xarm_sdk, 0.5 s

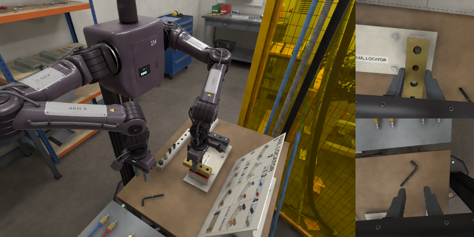R 301 -284 158, 0 1 -100, -100 -1 0, 32. L 431 -85 96, 1 0 -100, 2 -100 0, 34. Base. Camera 657 -591 772, -43 67 -61, 84 54 0
right.set_servo_cartesian([300.9, -284.4, 157.8, -180.0, 0.6, -89.2])
right.set_gripper_position(247)
left.set_servo_cartesian([431.1, -85.1, 96.4, 180.0, -0.5, 1.2])
left.set_gripper_position(260)
base.move(0.0, 0.0, 0.0)

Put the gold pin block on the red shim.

right.set_servo_cartesian([300.5, -284.3, 158.0, -180.0, 0.6, -89.2])
left.set_servo_cartesian([431.4, -85.9, 87.0, 180.0, -0.6, 1.2])
left.set_gripper_position(0)
base.move(-0.1, 0.0, 0.0)
